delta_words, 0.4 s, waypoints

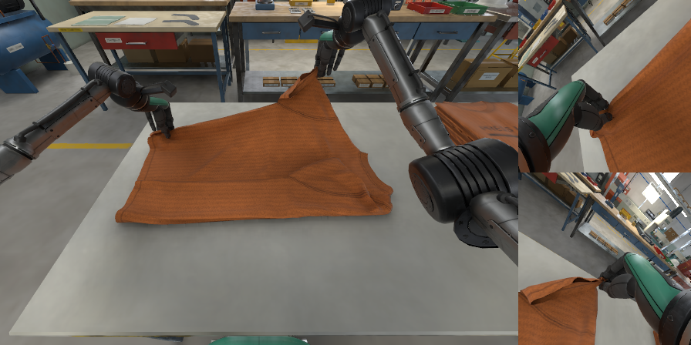R 177 233 611, -1 97 25, 1 -25 97, 0, tips 14 45 124, 22 55 127, 4 45 124, -13 47 122, -27 49 109. L -280 373 510, 1 100 -4, 0 -4 -100, 0, tips 15 -37 124, 21 -52 126, 4 -50 126, -13 -47 122, -27 -49 110. Base. Head 0 36. Camera 420, 0 74 67, 100 0 0

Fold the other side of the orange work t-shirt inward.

R up 20 near 36 tipnear 5 open 1t508542472i496470485m502489493r500500500 L up 5 near 7 ccw 1t507455473i498525487m501516491r500500500 B500500500 E500500
